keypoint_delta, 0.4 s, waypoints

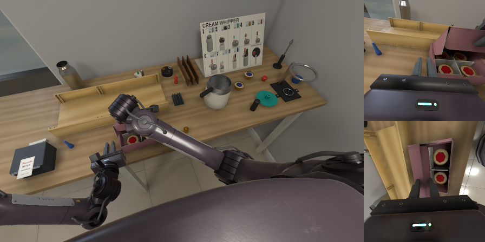R -195 554 371, -15 90 40, 30 43 -85, 22. L -299 620 293, -30 33 89, 95 -2 33, 12. Base. Head -18 56. Camera 1568, 0 83 56, 100 0 0

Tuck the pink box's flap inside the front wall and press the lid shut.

R510532471487473529483481544 L412492448508484507507511500 B500500500
